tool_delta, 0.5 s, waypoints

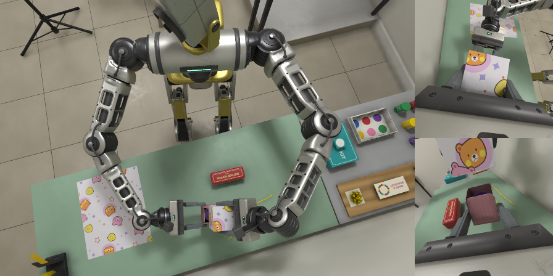R -19 849 -85, 95 29 5, 5 0 -100, 59. L 42 744 -83, -68 73 -4, -6 0 100, 69. Base. Camera 940, 0 97 22, 100 0 0

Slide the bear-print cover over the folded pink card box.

R501500500500500500495 L501500500500500500495 B549506627
